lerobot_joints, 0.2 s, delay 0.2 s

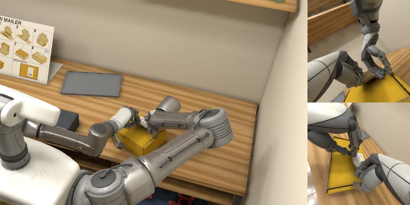R joints 84 51 -108 97 70 -27 42, 690 -149 894, -15 -2 -99, 79 59 -13, 15, tips 16 35 134, 25 67 135, 6 65 135, -12 68 131. L joints 50 24 -79 93 -30 -63 97, 685 -72 939, 65 -18 -74, -71 20 -67, 0, tips 17 -43 134, 25 -55 136, 7 -55 135, -11 -51 130. Torso joints 767. Base. Camera -418 -504 2111, 71 23 -67, 36 -93 6
{"right_j1.pos": 84.0, "right_j2.pos": 50.7, "right_j3.pos": -107.9, "right_j4.pos": 97.0, "right_j5.pos": 70.3, "right_j6.pos": -27.2, "right_j7.pos": 42.4, "right_grip.pos": 15, "right_thumb_x.pos": 15.9, "right_thumb_y.pos": 34.5, "right_thumb_z.pos": 134.0, "right_index_x.pos": 24.9, "right_index_y.pos": 66.6, "right_index_z.pos": 135.3, "right_middle_x.pos": 6.2, "right_middle_y.pos": 65.5, "right_middle_z.pos": 134.6, "right_ring_x.pos": -11.5, "right_ring_y.pos": 67.6, "right_ring_z.pos": 131.4, "left_j1.pos": 50.1, "left_j2.pos": 24.2, "left_j3.pos": -79.0, "left_j4.pos": 93.2, "left_j5.pos": -30.0, "left_j6.pos": -63.3, "left_j7.pos": 97.0, "left_grip.pos": 0, "left_thumb_x.pos": 17.3, "left_thumb_y.pos": -42.8, "left_thumb_z.pos": 133.8, "left_index_x.pos": 25.4, "left_index_y.pos": -54.7, "left_index_z.pos": 135.6, "left_middle_x.pos": 7.1, "left_middle_y.pos": -55.2, "left_middle_z.pos": 135.5, "left_ring_x.pos": -11.0, "left_ring_y.pos": -51.4, "left_ring_z.pos": 130.4, "t1.pos": 766.9, "forward.pos": 0.0, "left.pos": 0.0, "turn_left.pos": 0.0}

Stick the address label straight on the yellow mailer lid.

{"right_j1.pos": 83.9, "right_j2.pos": 50.5, "right_j3.pos": -108.1, "right_j4.pos": 96.7, "right_j5.pos": 70.8, "right_j6.pos": -27.2, "right_j7.pos": 42.0, "right_grip.pos": 18, "right_thumb_x.pos": 16.0, "right_thumb_y.pos": 33.7, "right_thumb_z.pos": 133.7, "right_index_x.pos": 25.4, "right_index_y.pos": 66.8, "right_index_z.pos": 135.9, "right_middle_x.pos": 7.2, "right_middle_y.pos": 70.6, "right_middle_z.pos": 137.6, "right_ring_x.pos": -11.5, "right_ring_y.pos": 68.1, "right_ring_z.pos": 131.5, "left_j1.pos": 50.3, "left_j2.pos": 24.2, "left_j3.pos": -78.8, "left_j4.pos": 93.1, "left_j5.pos": -29.8, "left_j6.pos": -63.2, "left_j7.pos": 96.8, "left_grip.pos": 0, "left_thumb_x.pos": 12.4, "left_thumb_y.pos": -54.3, "left_thumb_z.pos": 129.0, "left_index_x.pos": 23.9, "left_index_y.pos": -48.8, "left_index_z.pos": 133.4, "left_middle_x.pos": 6.2, "left_middle_y.pos": -51.6, "left_middle_z.pos": 133.0, "left_ring_x.pos": -11.0, "left_ring_y.pos": -51.5, "left_ring_z.pos": 130.4, "t1.pos": 766.6, "forward.pos": 0.0, "left.pos": 0.0, "turn_left.pos": 0.0}
